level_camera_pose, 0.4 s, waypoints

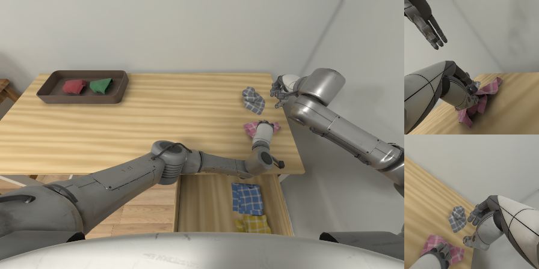R 286 477 484, 0 99 17, 0 -17 99, 36, tips 14 25 134, 25 77 135, 7 77 135, -11 77 131. L 287 655 459, 20 76 61, -23 65 -73, 7, tips 17 -38 134, 25 -63 135, 7 -60 135, -11 -59 132. Base. Head 0 56. Camera 1519, 0 83 56, 100 0 0
R572619371500599517500483599036t500500500i500500500m500500500r500500500 L572664365520576561477565427007t500500500i500500500m500500500r500500500 B500500500 E500500

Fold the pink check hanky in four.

Ri500499500m500499500r500499500 L572664364520576561477565427000t501494500i500507500m500508500r500507500
